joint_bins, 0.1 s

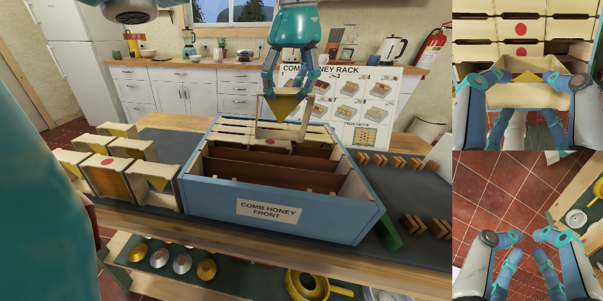R joints 53 100 -69 129 87 -68 21, 316 -424 213, 2 -2 -100, 92 38 1, 22, tips 0 -18 123, 18 0 123, 0 18 123, -18 0 123. L joints 64 53 -51 106 -101 100 50, 465 231 270, 8 1 -100, 98 -19 8, 54, tips 0 33 123, 34 0 123, 0 -35 123, -35 0 123. Torso joints 527. Base. Head 46 34. Camera 138 63 359, 58 59 -56, 72 -70 0

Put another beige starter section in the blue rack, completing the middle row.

128 128 128 128 128 128 128 45 128 128 128 128 128 128 128 128 128 128 128 128 135 116 124 113 124 127 126 80 128 128 128 128 128 128 128 128 128 128 128 128 128 128 128 128 128 128
